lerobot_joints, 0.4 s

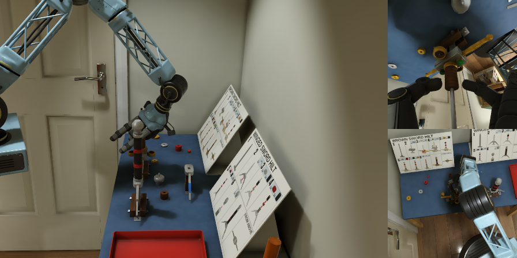R joints -14 39 -29 109 42 70 116, 597 33 146, -30 44 -85, -90 -43 10, 41, tips 0 -33 158, 30 124 158, 0 31 160, -30 125 157. Torso joints 448. Camera 113 -1361 791, 42 82 -37, 90 -44 4
{"j1.pos": -13.9, "j2.pos": 38.7, "j3.pos": -28.6, "j4.pos": 109.2, "j5.pos": 41.6, "j6.pos": 69.6, "j7.pos": 116.2, "grip.pos": 27, "thumb_x.pos": 0.0, "thumb_y.pos": -33.3, "thumb_z.pos": 157.5, "index_x.pos": 30.3, "index_y.pos": 124.1, "index_z.pos": 157.6, "middle_x.pos": 0.0, "middle_y.pos": 30.7, "middle_z.pos": 160.3, "ring_x.pos": -30.3, "ring_y.pos": 124.5, "ring_z.pos": 157.1, "t1.pos": 447.8}

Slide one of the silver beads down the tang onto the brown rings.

{"j1.pos": -13.4, "j2.pos": 37.9, "j3.pos": -29.3, "j4.pos": 107.3, "j5.pos": 40.3, "j6.pos": 72.0, "j7.pos": 117.2, "grip.pos": 27, "thumb_x.pos": 0.0, "thumb_y.pos": -33.2, "thumb_z.pos": 157.6, "index_x.pos": 30.3, "index_y.pos": 125.1, "index_z.pos": 156.6, "middle_x.pos": 0.0, "middle_y.pos": 31.0, "middle_z.pos": 160.3, "ring_x.pos": -30.3, "ring_y.pos": 123.9, "ring_z.pos": 157.8, "t1.pos": 447.8}
